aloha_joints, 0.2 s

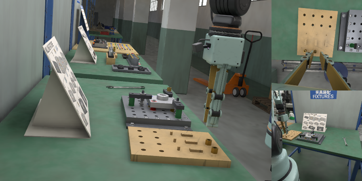R joints -37 40 111 -1 29 43, 604 430 92, 0 -1 -100, -10 -100 1, 31. Torso joints 161. Camera 944 1317 351, -12 -97 -22, -99 10 10
[-0.646, 0.706, 1.939, -0.012, 0.504, 0.753, 0.17, 0.161]

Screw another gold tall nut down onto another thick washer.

[-0.653, 0.733, 1.939, 0.000, 0.470, 0.698, 0.17, 0.161]
